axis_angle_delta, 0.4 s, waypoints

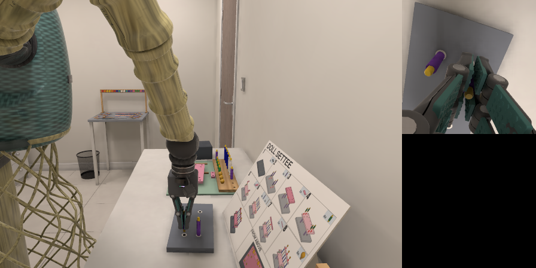R 536 -382 68, 0 1 -100, -96 27 0, 4. Base. Camera 412 -1043 493, 25 94 -25, 97 -25 0

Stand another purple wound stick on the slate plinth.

position: 0.0 0.0 -0.5; rotation: -0.83 0.42 -0.37 0.2; gripper: 0.1
base: 0.0 0.0 0.0
